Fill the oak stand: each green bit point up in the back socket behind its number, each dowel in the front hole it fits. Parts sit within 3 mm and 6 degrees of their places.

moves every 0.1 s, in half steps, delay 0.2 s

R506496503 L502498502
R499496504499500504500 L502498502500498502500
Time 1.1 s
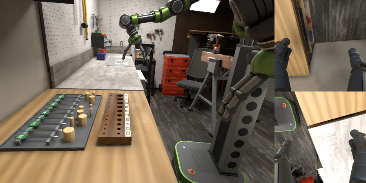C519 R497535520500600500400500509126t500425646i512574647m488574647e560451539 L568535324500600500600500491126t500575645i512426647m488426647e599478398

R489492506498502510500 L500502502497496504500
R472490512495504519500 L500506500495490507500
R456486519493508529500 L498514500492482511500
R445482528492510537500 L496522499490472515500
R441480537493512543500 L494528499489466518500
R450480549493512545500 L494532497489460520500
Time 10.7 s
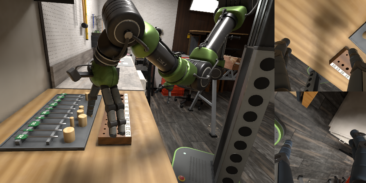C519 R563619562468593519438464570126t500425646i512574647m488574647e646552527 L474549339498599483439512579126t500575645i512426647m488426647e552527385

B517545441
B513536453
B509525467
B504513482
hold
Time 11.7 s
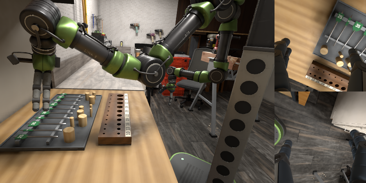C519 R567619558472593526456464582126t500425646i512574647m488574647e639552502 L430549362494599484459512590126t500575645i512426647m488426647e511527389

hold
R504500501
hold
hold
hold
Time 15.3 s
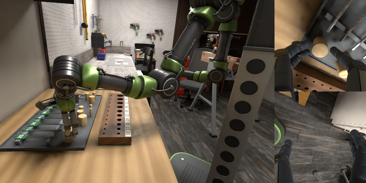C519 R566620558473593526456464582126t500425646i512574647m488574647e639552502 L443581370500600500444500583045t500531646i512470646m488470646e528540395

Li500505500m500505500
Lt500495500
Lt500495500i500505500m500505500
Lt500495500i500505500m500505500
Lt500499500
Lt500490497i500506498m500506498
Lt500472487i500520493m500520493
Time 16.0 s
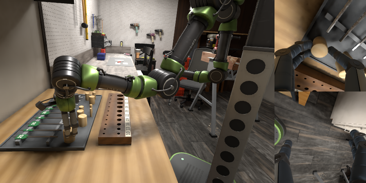C519 R566620558473593526456464582126t500425646i512574647m488574647e639552502 L443581370500600500444500583032t500525646i512476647m488476647e528540395

Lt500458474i500532485m500532485
Lt500457471i500536482m500536482
L502494500t500459473i500538481m500537482
L502480500t500460474m500538481
L503462505
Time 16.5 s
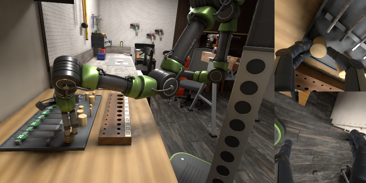C519 R566620558473593526456464582126t500425646i512574647m488574647e639552502 L443581370500600500444500583027t500520643i512476646m488476646e528540395

L511440522t500460475
L519428546
L530434578498502500500
L540452606498504500500
L545470623
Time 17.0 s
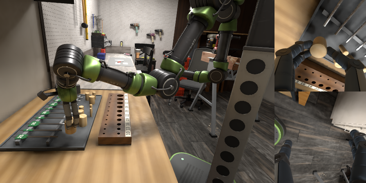C519 R566620557473593526456464582126t500425646i512574647m488574647e639552502 L444572374500600500444500583027t500520643i512476646m488476646e528541396

L550484630500504498500
L550490630
L550494630
L550494632500502498500
L550494632
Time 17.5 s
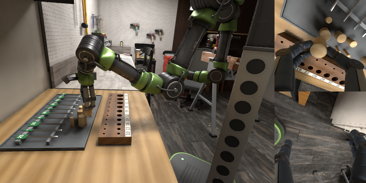C519 R566620558473593526456464582126t500425646i512574647m488574647e639552502 L453567398500600499446501584027t500520643i512476646m488476646e536546407

L550494632
L550494632500502500500
L550494632500502500500
L550494632
L550494630498500498500
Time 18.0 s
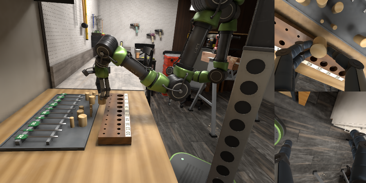C519 R566620558473593526456464582126t500425646i512574647m488574647e639552502 L463567425501600498447502585027t500520643i512476646m488476646e547550415

L550496630
L548496629
L548498629500498500500
L546506621
L541516608500496500500t500461476i500539480
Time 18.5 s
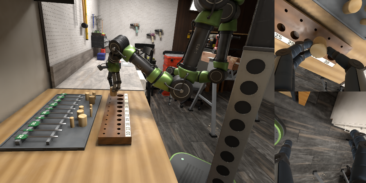C519 R566620558473593526456464582126t500425646i512574647m488574647e639552502 L473566452502600497447504585027t500520643i512476646m488476646e554551420

L530528576500494500500
L519534546500494500500
L509528520
hold
hold
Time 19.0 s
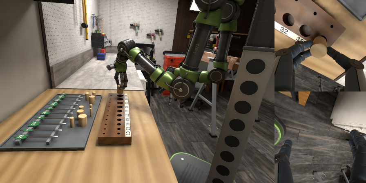C519 R566620558473593526456464582126t500425646i512574647m488574647e639552502 L479570469502600496444505583027t500520643i512476646m488477646e557552423

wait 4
L500498498
hold
L498498498
L500500498
hold
Lt500461477i500539479m500538480
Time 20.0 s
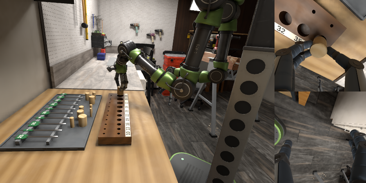C519 R566620558473593526456464582126t500425646i512574647m488574647e639552502 L479572470502600496444504583027t500520643i512476646m488477646e558552422

hold
L502500500498498498500
L500506500497498495500
L500514502495500495500
L500520500
L500524500
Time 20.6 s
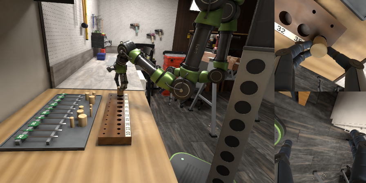C519 R566620558473593526456464582126t500425646i512574647m488574647e639552502 L479572469503600496444506582027t500521643i512476646m488477646e558552422

L500526500500500500500
L502526500
L502526500
L502526500
L500526500
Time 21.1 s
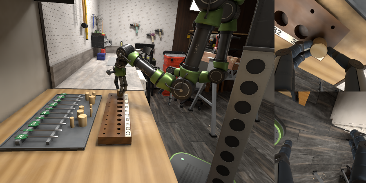C519 R566620558473593526456464582126t500425646i512574647m488574647e639552502 L479577470505600494444508583027t500521643i512476646m488477646e558552422

L500536500
L500542498t500459473i500537483m500536483
L500542498
L500536498
L500520498
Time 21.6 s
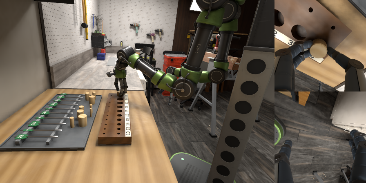C519 R567620558472593526456464582126t500425646i512574647m488574647e639552502 L479580470504600494444507582027t500520643i512476646m488476646e559552422

L501502496
L501494496t500462476
L501492496
hold
hold
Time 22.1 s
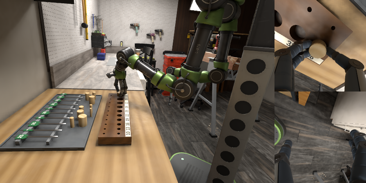C519 R567620558473593526456464582126t500425646i512574647m488574647e639552502 L479581470505600494444508583027t500518642i512474646m488475646e559552422

hold
hold
Lt500469483i500530488m500530488
Lt500489496i500511498m500511498
Lt500501500i500499500m500499500
Lt500502500i500498500m500498500
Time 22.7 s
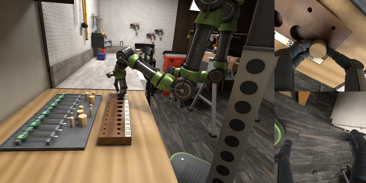C519 R566620558473593526456464582126t500425646i512574647m488574647e639552502 L479581470505600494444508583027t500519642i512474646m488475646e559552422

Lt500502500i500497500m500497500
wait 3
L502498500t500500499
L502496500
L502490498
L499478494
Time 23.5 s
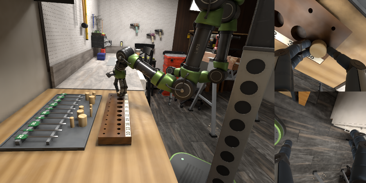C519 R566620558473593526456464582126t500425646i512574647m488574647e639552502 L479580470505600494444508582035t500523643i512471647m488471647e559552422

L495466483500496500500
L483464455502490500500
L472470425502482502500t500501501
L458482396502476502500t500504502
L453492379502472502500t500505503
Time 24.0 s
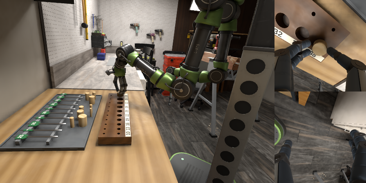C519 R566620558473593526456464582126t500425646i512574647m488574647e639552502 L478576468505600494443507582035t500523642i512471647m488471647e557552422

L448498372502472502500t500505502
L448500370502472502500
L446500370501472504500t500502501
L448500370501472504500
L448500368501472504500
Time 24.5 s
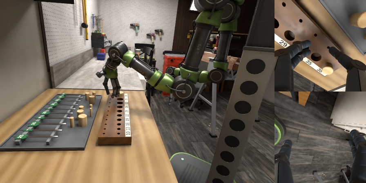C519 R566620558473593526456464582126t500425646i512574647m488574647e639552502 L468574445504600497429505570041t500529645i512471647m488471647e556552419

L448500368501474504500
L448500368499474504500
L448500370499476504500
L451502379499478504500
L455502389499482504500
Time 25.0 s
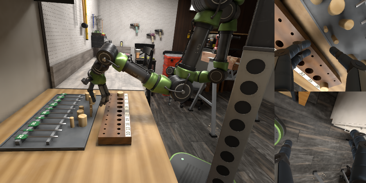C519 R566620558473593526456464582126t500425646i512574647m488574647e639552502 L456574419502600500417502555042t500530646i512471647m488471647e550551416

L465506413499486504500
L478508438500490502500
L487506466
hold
hold
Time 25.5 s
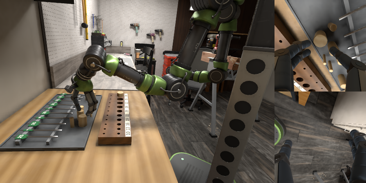C519 R566620558473593526456464582126t500425646i512574647m488574647e639552502 L447575398500600500410500544042t500530646i512471647m488471647e542548410

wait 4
L504498501
hold
hold
L502512502
L502526502
L502532502
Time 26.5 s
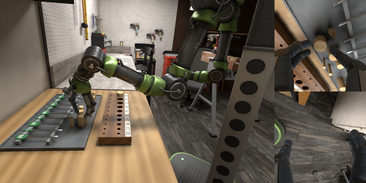C519 R566620558473593526456464582126t500425646i512574647m488574647e639552502 L447576396500600500410500543042t500530646i512471647m488471647e541548410

L502526500500500502500
L502516500
hold
hold
hold
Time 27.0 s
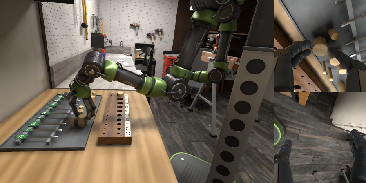C519 R566620558473593526456464582126t500425646i512574647m488574647e639552502 L447581396500600500410500543042t500530646i512471647m488471647e543549410

Lt500495500i500505500m500505500
Li500506500
Lt500495500m500506500
Lt500495500i500506500m500506500
Lt500495500i500506500m500506500
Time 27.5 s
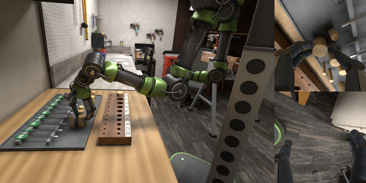C519 R566620558473593526456464582126t500425646i512574647m488574647e639552502 L447581396500600500410500543034t500526646i512475647m488475647e543549410

Lt500499500i500506500m500502500
Lt500482493i500514495m500514495
Lt500465481i500527488m500527488
L502496500t500455469i500536480m500536481
L502482500t500457471i500537480
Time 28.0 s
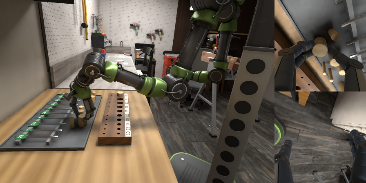C519 R566620558473593526456464582126t500425646i512574647m488574647e639552502 L447581396500600500410500543026t500522645i512479647m488480646e543549410

L504464503i500538479m500537480
L511442518500502500500t500460473i500539479
L523430536500504500500
L540434567500508498500
L555450590498512498500
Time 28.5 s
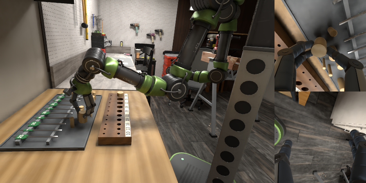C519 R566620558473593526456464582126t500425646i512574647m488574647e639552502 L447576397500600500410500544024t500520643i512478647m488479646e542548410

L564468607499516496500
L567482614498518498500
L567490616500520498500
L569494616500522498500
L569494616500524498500
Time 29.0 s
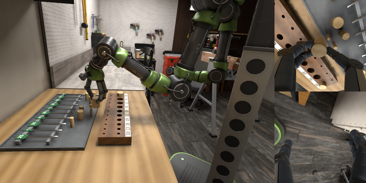C519 R566620558473593526456464582126t500425646i512574647m488574647e639552502 L458568416501600499415502552024t500520643i512478647m488479646e548550415

L569494616500524498500
L567496616498526498500
L567500616499526496500t500460474i500539478
L562508607500526498500
L556518594500524498500
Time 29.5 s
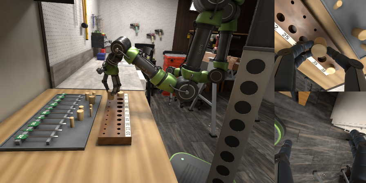C519 R566620558473593526456464582126t500425646i512574647m488574647e639552502 L472567440502600497425503566024t500520643i512478647m488479646e558552418

L540528565
L524532538500510498500
L512526516
hold
hold
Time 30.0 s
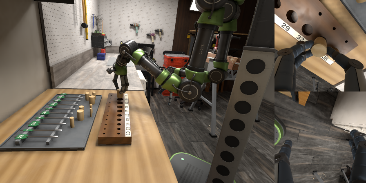C519 R566620558473593526456464582126t500425646i512574647m488574647e639552502 L480571455503600496434505575024t500520643i512478647m488480646e564552419

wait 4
L500498498
hold
Lt500460475
hold
hold
L500502500498500500500
L498506502496500497500
L498512502
